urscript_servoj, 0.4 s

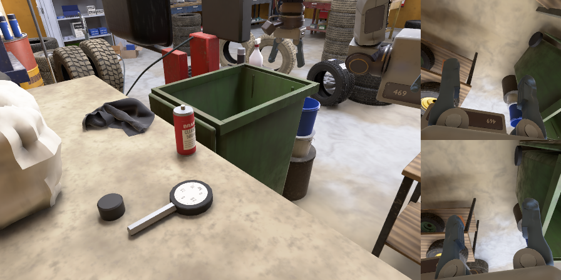R joints 158 -4 -55 85 -75 -69 22, 343 -365 309, 0 0 -100, 0 -100 0, 72. L joints 158 -13 43 72 38 -81 7, 368 -8 305, 0 0 -100, 0 -100 0, 72. Torso joints 578. Base. Camera 1090 -48 527, -67 -53 -52, -61 79 -2
servoj([2.7502, -0.0678, -0.9542, 1.4906, -1.3031, -1.2038, 0.3771]) # right
rq_move(0) # right
servoj([2.7544, -0.2334, 0.7518, 1.2616, 0.6638, -1.4055, 0.1168]) # left
rq_move(0) # left
set_torso([0.578])
set_base([0.000, 0.000, 0.0000])

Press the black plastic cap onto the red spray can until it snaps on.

servoj([2.7506, -0.0697, -0.9551, 1.4938, -1.3036, -1.2013, 0.3763]) # right
servoj([2.7555, -0.2345, 0.7495, 1.2619, 0.6634, -1.4076, 0.1156]) # left
set_base([0.075, -0.091, 0.2080])
